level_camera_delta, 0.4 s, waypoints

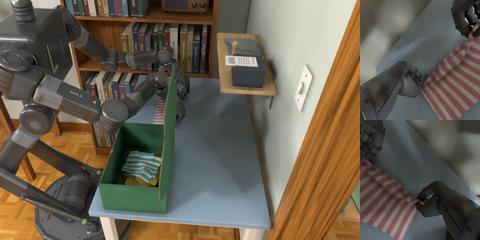R -16 829 1061, -15 99 0, 99 15 2, 0, tips 16 43 122, 21 57 125, 4 58 124, -12 53 121, -27 56 110. L 8 829 1259, -13 99 4, -95 -14 29, 0, tips 17 -42 122, 21 -57 124, 4 -57 125, -12 -53 122, -28 -56 109. Base. Camera 1623, 1 62 78, 100 -1 0

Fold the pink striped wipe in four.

R503504499500500501500t500506498i500495499m500498499r500500500 L504504500500500500501t500495498i500505498m500501500r500500500l500499500 B500500500
